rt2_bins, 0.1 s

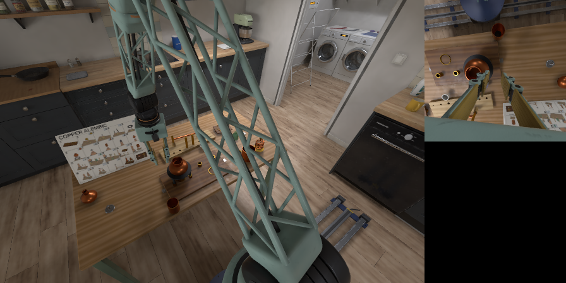R 688 58 226, 0 0 -100, 26 97 0, 38. Base. Camera 50 165 898, 61 -40 -68, -54 -84 0

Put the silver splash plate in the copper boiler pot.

0 130 145 121 128 128 128 212 128 128 128
